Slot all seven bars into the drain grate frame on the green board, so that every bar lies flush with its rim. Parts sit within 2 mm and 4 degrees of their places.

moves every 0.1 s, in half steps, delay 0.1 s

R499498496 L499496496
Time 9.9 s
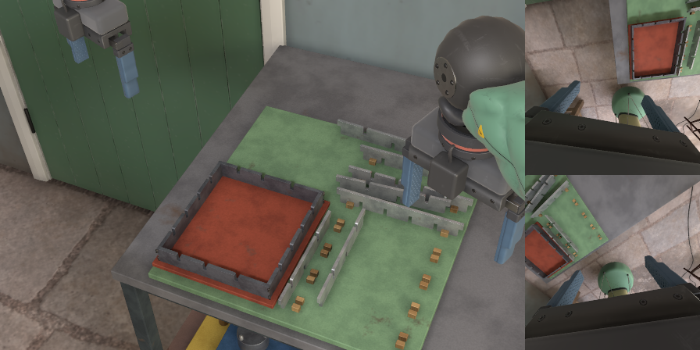C545 R545662390500600500571500429110e579624269 L436666469500600500571500429110e311629459

L503498497
L510502498500504500489
R501496497 L523510499500508500500
L541520501500514500485
L561532501500520500500
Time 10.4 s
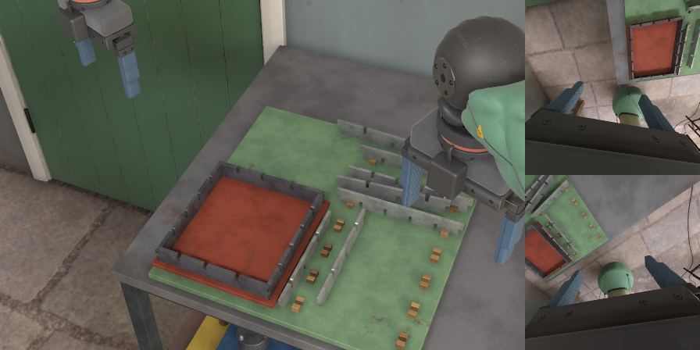C545 R545661389500600500571500429110e579624269 L438667469500600500568500427099e313628460

L581542502502526499483
L597550504502532499500e597490528
L604556506500534500483e610492527
L605558505500536500500e616500525
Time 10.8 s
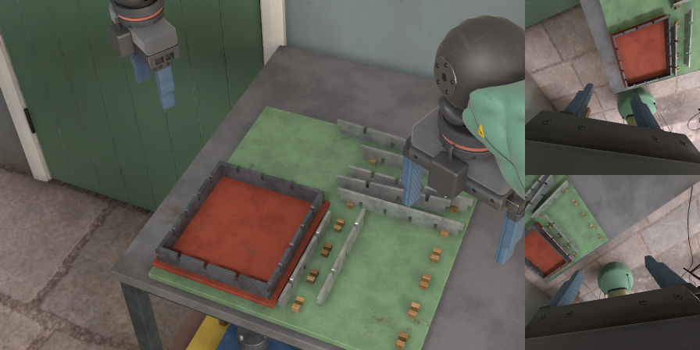C545 R545661390500600500571500429110e579623269 L455676471500600500553500415067e328627465

L610560506502536499483e621510523
L610558506502536499500e621514518
L607558504501536497483e624518513
L608560506501538497500e624524509
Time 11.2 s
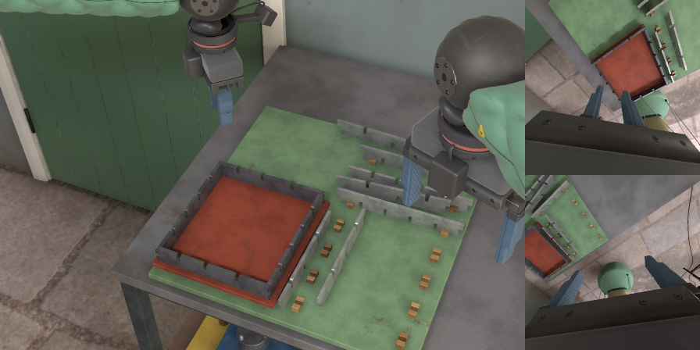C545 R545662390500600500571500429110e579623269 L478690473499600500529500404032e351627469

L608558506502536499500e624530504
L608556506502536499500e627534499
L610558506500538500500e631538493
L608558506499536498500e627544488
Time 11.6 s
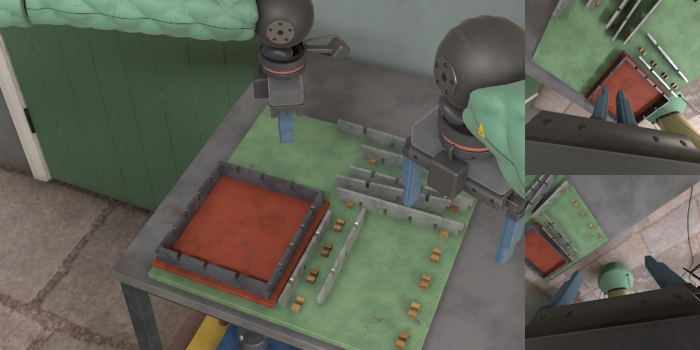C545 R545661389500600500571500429110e579623269 L502703475499600500502500400015e376632470

L608558506501536497497e626546482
L604556506501534497500e624548476
L599552506502534499500e622552471
L582542506502528499500e602544470
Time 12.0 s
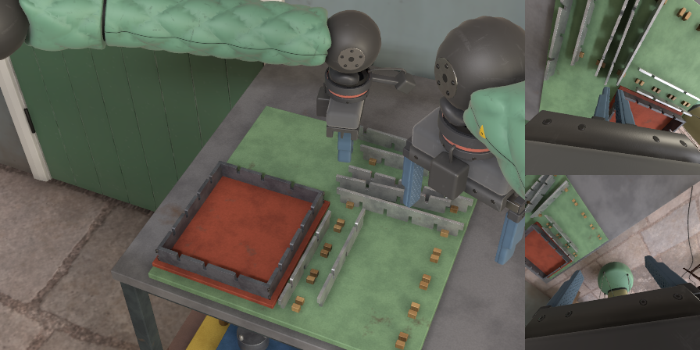C545 R545662389500600500571500429110e579623269 L525717476499600499475499403012e400639467

L564536504501522497500
L543520504501514497500
L525512503502508499500
L510502503502504499500
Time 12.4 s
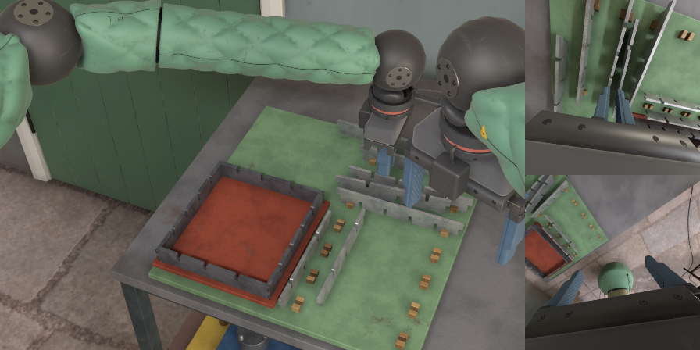C545 R545662389500600500571500429110e579623269 L539725477499600499460499408012e415646463

hold
hold
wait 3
L497494499
hold
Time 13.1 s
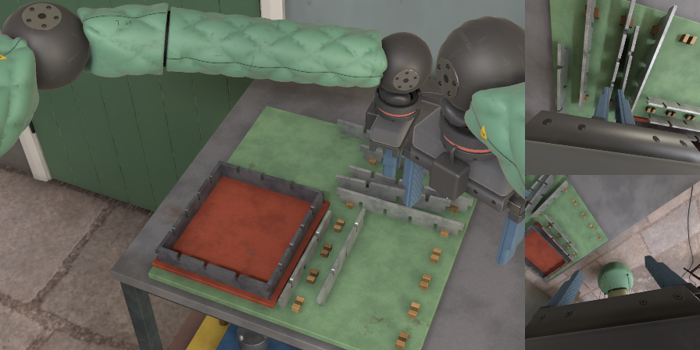C545 R545661389500600500571500429110e579623269 L541726478500600500458500409012e417646462

hold
hold
L494504502
L493514505
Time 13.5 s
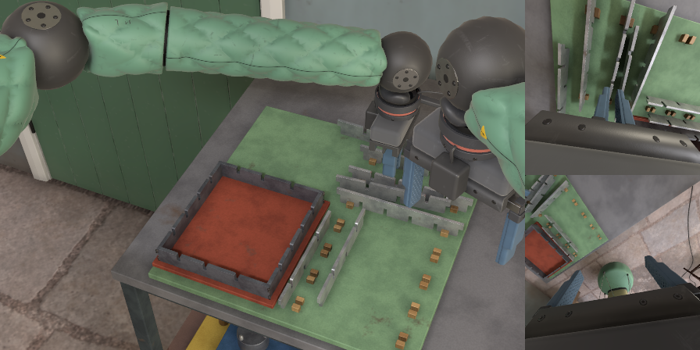C545 R545661389500600500571500429110e579623269 L541726478500600500458500409012e417646462

L493522505
L494526502
L496526501
L498522501
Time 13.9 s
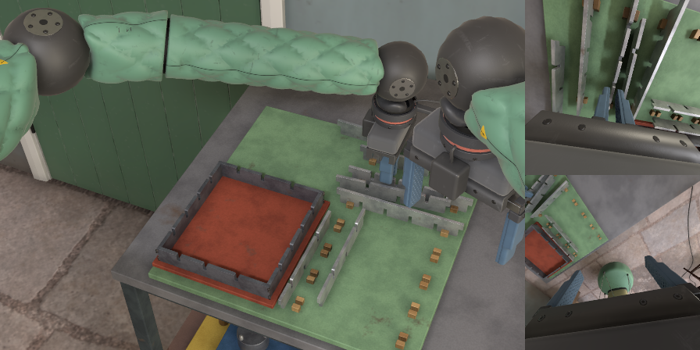C545 R545661389500600500571500429110e579623269 L540731479500600500458500409012e416649462

L499514498
L499506498
L497500499
L497498499
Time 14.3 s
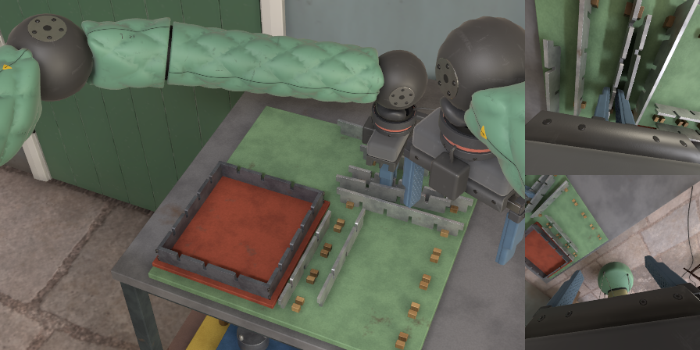C545 R545661389500600500571500429110e579623269 L540735479500600500458500409012e417651462

L497498499500500500488
hold
hold
hold
hold
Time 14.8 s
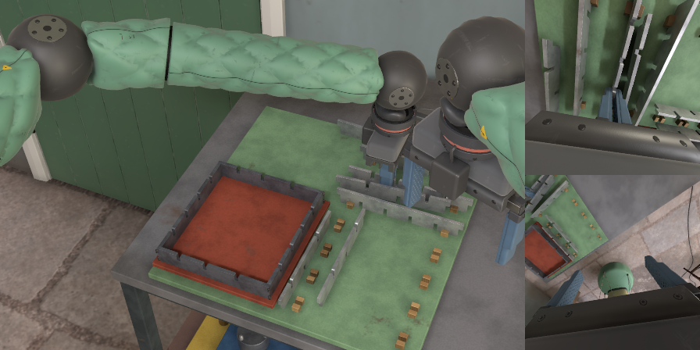C545 R545661389500600500571500429110e579623269 L540735479500600500458500409005e417651462

hold
L497486499e514502492
L497474499e519498493
L499450498e512488493
L497430497e507484495
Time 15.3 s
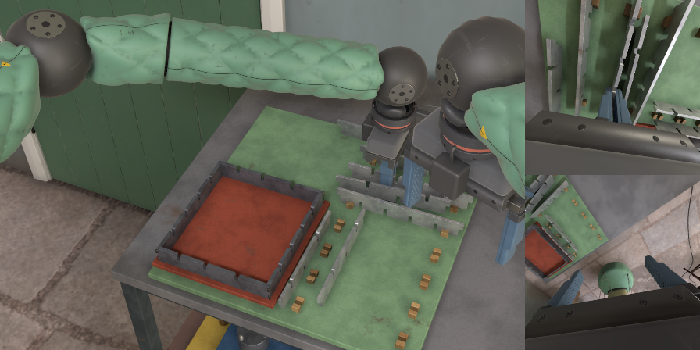C545 R545662389500600500571500429110e579623269 L540732479499600500458500409005e417650462

L492426497499496498500e503478497
L482444492500490500500
L467464487500480500500
L451484479500468500500
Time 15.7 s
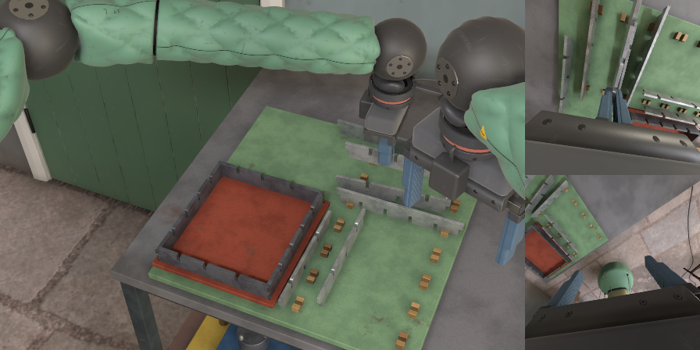C545 R545661389500600500571500429110e579623269 L538719477500600501463500407005e414643463

L430494470499454498500e447498519
L413496461499444498500e433490520
L401496458497436499500e422490520
L395494454498432501500e423492518
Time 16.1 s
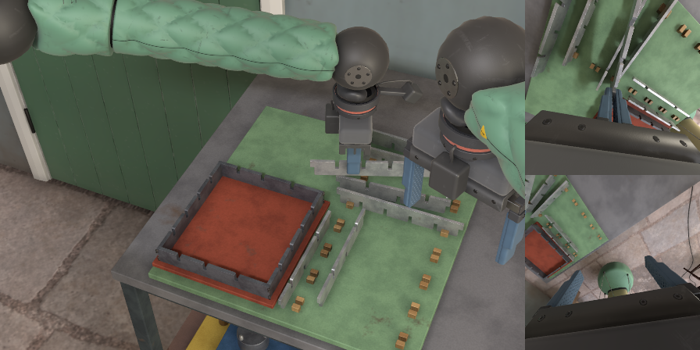C545 R545661389500600500571500429110e579623269 L522719471500600501498501400005e400639467

L393496452498430501500e418494516
L395498452500430500500e421498512
L395498452500428500500e418498509
L393498452498428501500e419500507
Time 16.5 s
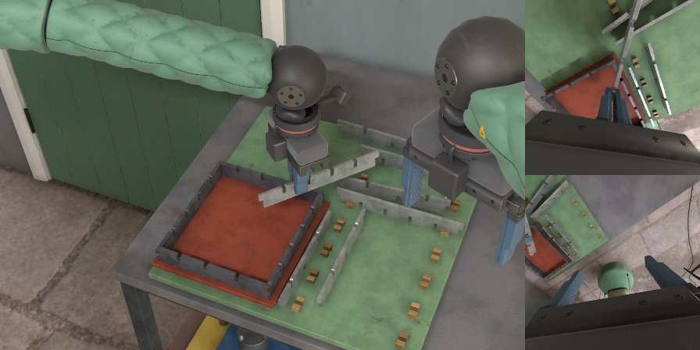C545 R545661389500600500571500429110e579623269 L500719461500600501549501413005e379635471

L403500457497436499500e426504504
R499498498 L410508458500440500500e432504501
L426512465500450500500e451512500
L447512474498464501500e466512501
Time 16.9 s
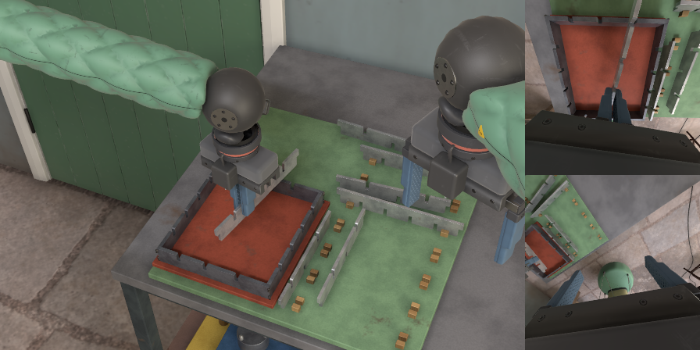C545 R545662389500600500571500429110e579623269 L480720452500600500583500444005e360634471

L465510484498478501500
L481504490500488500500
hold
L499496496502498499500
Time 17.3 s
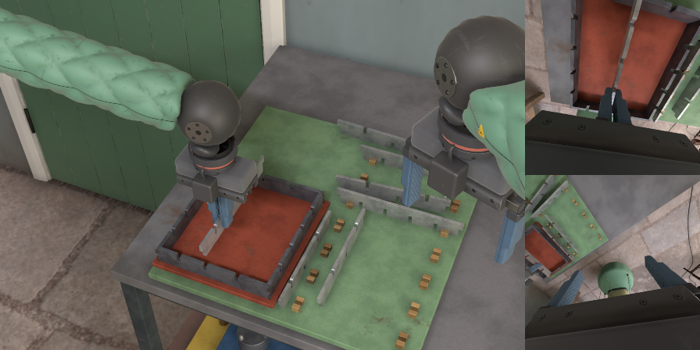C545 R545662390500600500571500429110e579623269 L473723449500600499590500457005e352636471

hold
hold
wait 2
L503496497
hold
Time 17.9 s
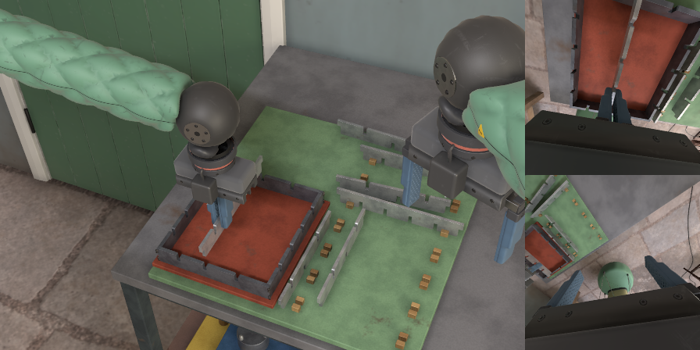C545 R545661390500600500571500429110e579623269 L473723449500600500591500458005e352636471

hold
L501494497
hold
hold
L499502496
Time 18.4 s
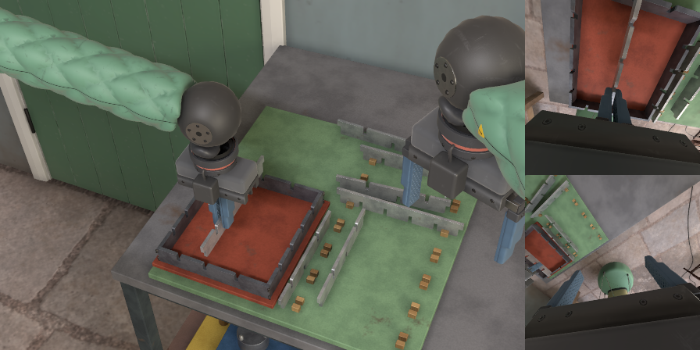C545 R545661390500600500571500429110e579623269 L474723449500600500591500458005e353636471

L500508496
L500510496
L499510498
L499512498
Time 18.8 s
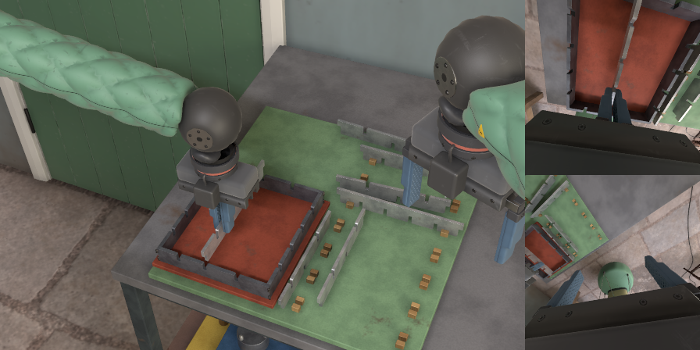C545 R545662390500600500571500429110e579623269 L474725448500600500591500458005e353637471

L499514498
L499518498
L499520498
L501518497e522508502
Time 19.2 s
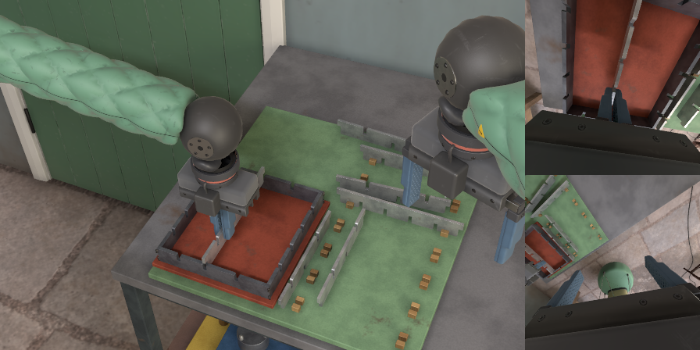C545 R545661390500600500571500429110e579623269 L473730449500600500591500458005e354639472

L501512497
L499506498
L499502496
hold
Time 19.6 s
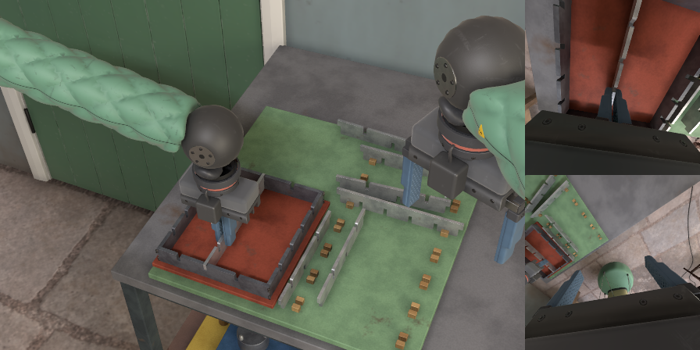C545 R545661389500600500571500429110e579623269 L474733448500600500591500458005e355640472

L499498498
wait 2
L499500498501500502517
hold
L499500498500500500500
hold
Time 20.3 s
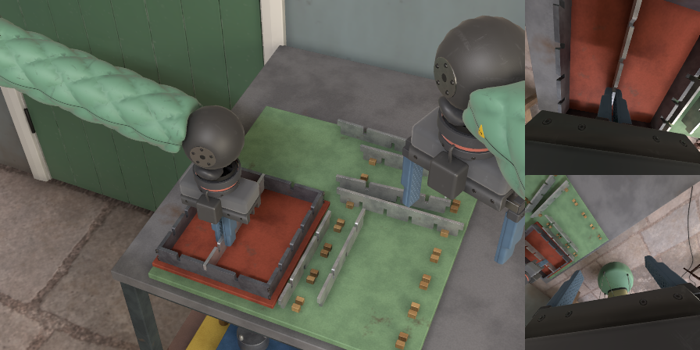C545 R545661389500600500571500429110e579623269 L473733448500600500591500458012e355640472

hold
hold
L501492497
L501484497
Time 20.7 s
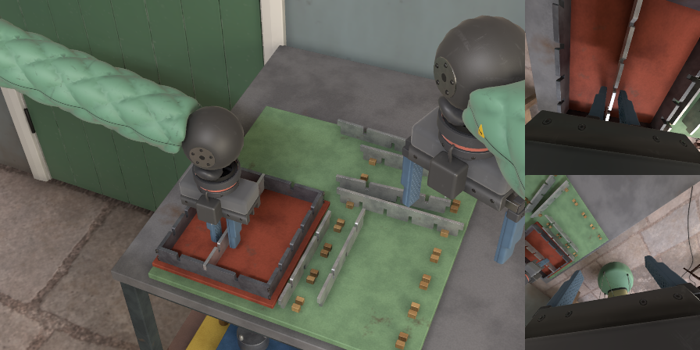C545 R545661390500600500571500429110e579623269 L473733448500600500591500458022e355640472

L501472497
L501460497
L509458494
L522468491
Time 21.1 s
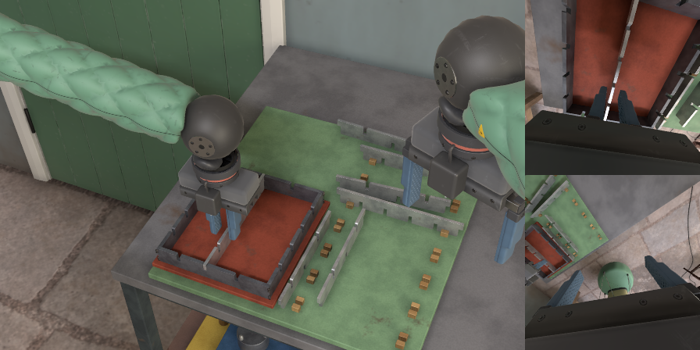C545 R545662390500600500571500429110e579623269 L474727448500600500591500458022e354638472

L543480485500500500496e558488500
L565492480e582490500
L581498476500502500494
L593500474
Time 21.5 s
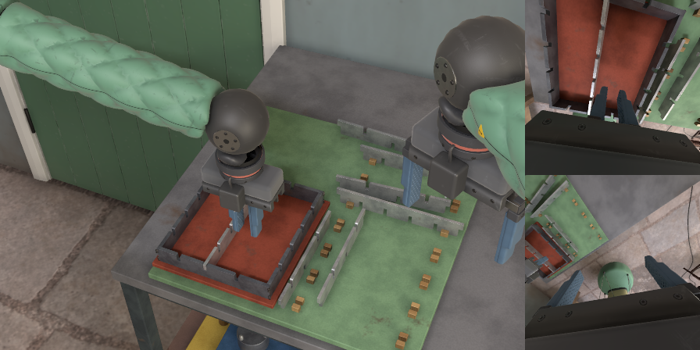C545 R545662389500600500570500429110e579623269 L485724445500600500591500458016e363635471

L589502475
L575506477502500499500e597508489
L550504484e567502490
L530502490e549510493
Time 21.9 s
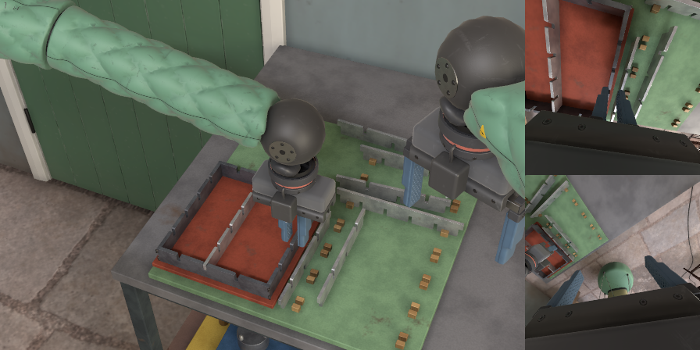C545 R545662390500600500571500429110e579623269 L502726441499600500590501457016e382635470

L513500495e529514497
hold
hold
hold
hold
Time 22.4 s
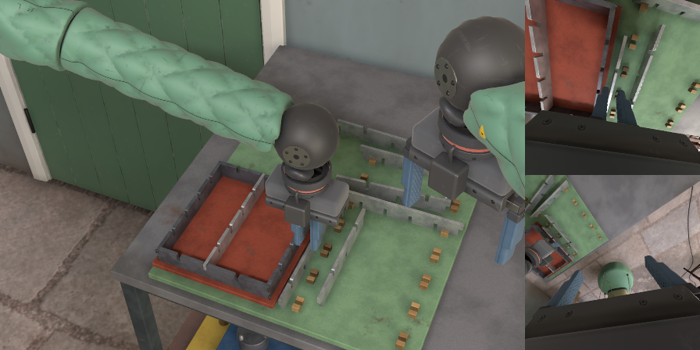C545 R545662389500600500571500429110e579623269 L506726440500600500590500457016e387635469

hold
hold
L496498500
hold
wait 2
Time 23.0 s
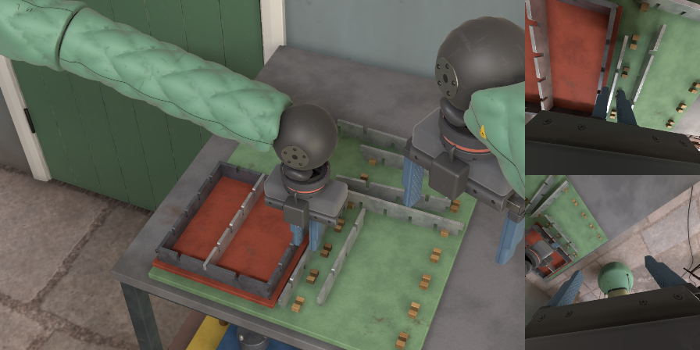C545 R545662389500600500571500429110e579623269 L505726440500600500590500457016e387636470

L500504500
L498512501
L497520499
L497524499
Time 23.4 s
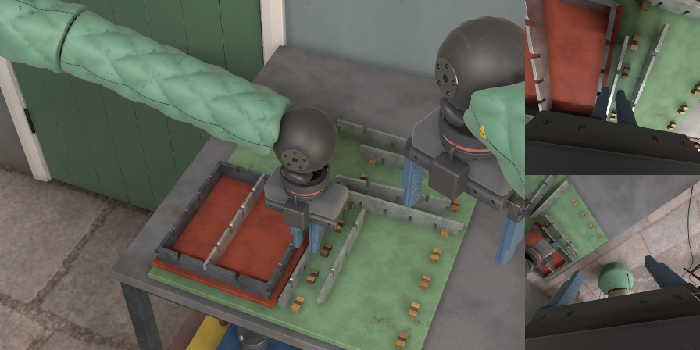C545 R545662389500600500571500429110e579623269 L505728440500600500590500457016e387636470

L499526498
L499522498
L499516498
L499508498
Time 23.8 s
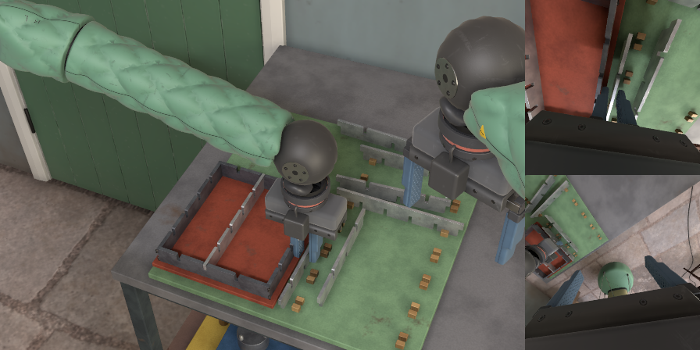C545 R545662389500600500571500429110e579623269 L505734440500600500590500457016e388640470

hold
hold
L497496499500500500484
hold
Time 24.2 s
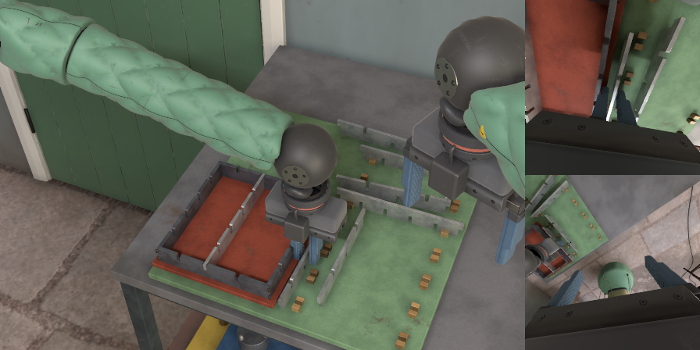C545 R545662389500600500571500429110e579623269 L505735440500600500590500457016e388640470

hold
hold
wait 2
L499488498
L499476498e507490497
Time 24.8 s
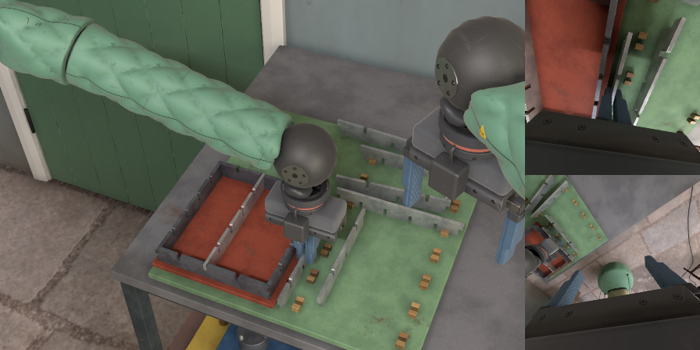C545 R545662389500600500571500429110e579623269 L505735440500600500590500457005e388640470

L499452498
L499432498
L496432500500504500500
L491446499500510500500
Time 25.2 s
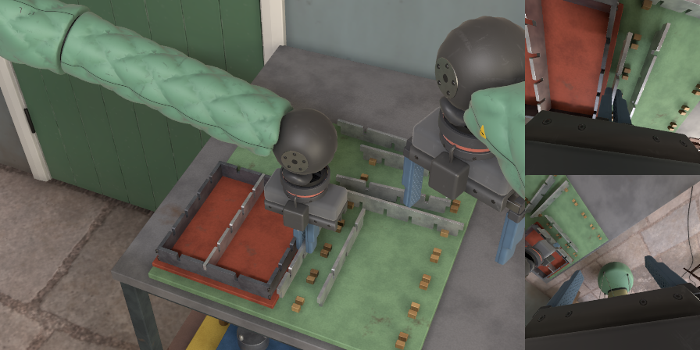C545 R545662389500600500571500429110e579623269 L505726440500600500590500457005e387636470

L485468500501520502500e496492500
L478484500500532500500e492500501
L468494500500546500500e484510504
L459496499500556500500e474514506
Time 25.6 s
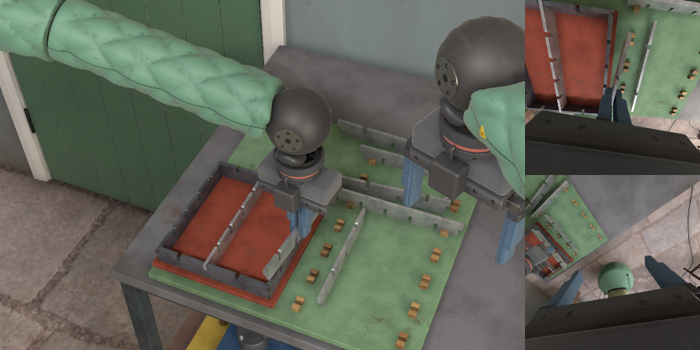C545 R545662389500600500571500429110e579623269 L502719440500600500583500444005e383633470

L455496501500562500500e470512506
L452496500498568501500e464512506
L451496500498570501500e467514504
L452496498500570500500e467516504
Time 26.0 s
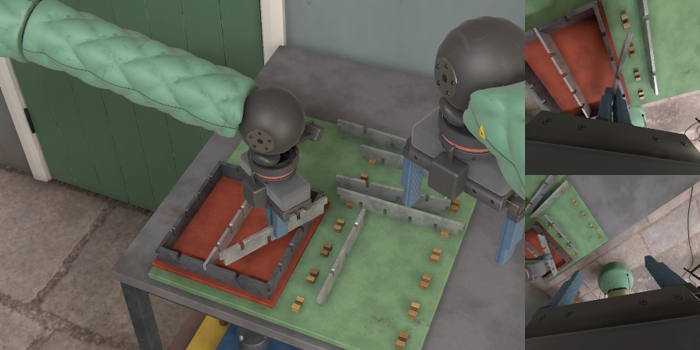C545 R545662389500600500571500429110e579623269 L495719441500600500555500417005e374634471

L452496498500570500500e465514503
L452498500501570502500e467512503
L455502501501566502500e467512503
L461506500500558500500e473514502
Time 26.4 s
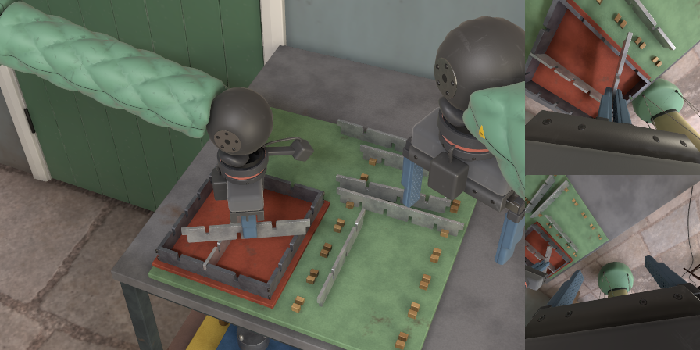C545 R545662389500600500571500429110e579623269 L483719441500600500499500400005e363636471

L467510498500548500500e479516502
L475512497500536500500e490516502
L484510498500524500500e496510501
L491504499500512500500e503506501
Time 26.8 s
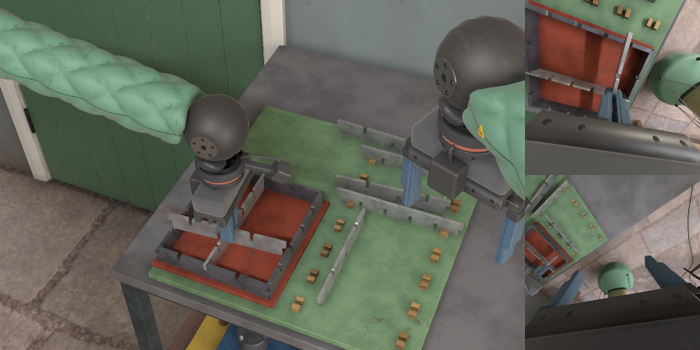C545 R545662389500600500571500429110e579623269 L476722441500600500466500406005e357638472

Le509506501
hold
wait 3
L501496497
hold
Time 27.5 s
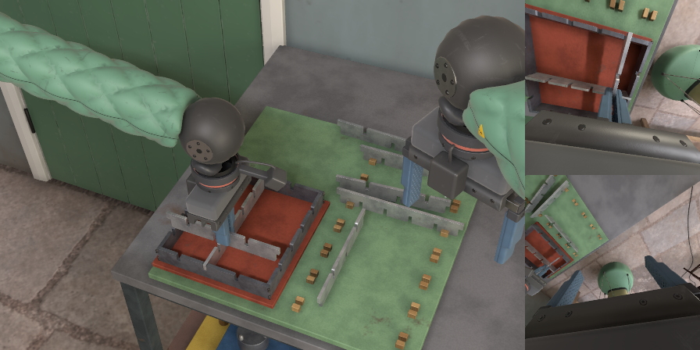C545 R545661390500600500571500429110e579623269 L475723441500600500458500409005e355638472

hold
hold
L500500496
L500504496
L500508496
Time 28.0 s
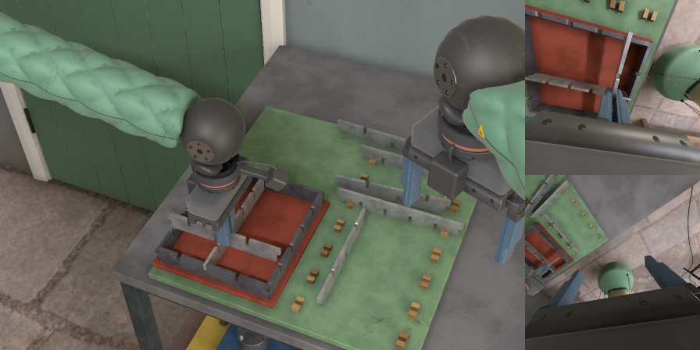C545 R545661390500600500571500429110e579623269 L475724441500600500458500409005e356638472

L499510498
L499512498
L499514498
L499518496
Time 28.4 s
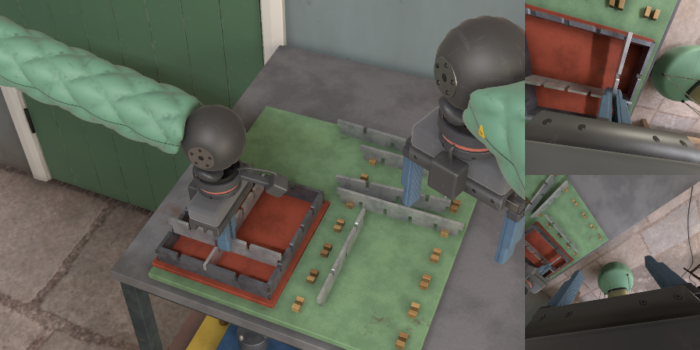C545 R545662390500600500571500429110e579623269 L475727441500600500458500409005e356640472

L499520498
L499518498
L499512498
L499506498
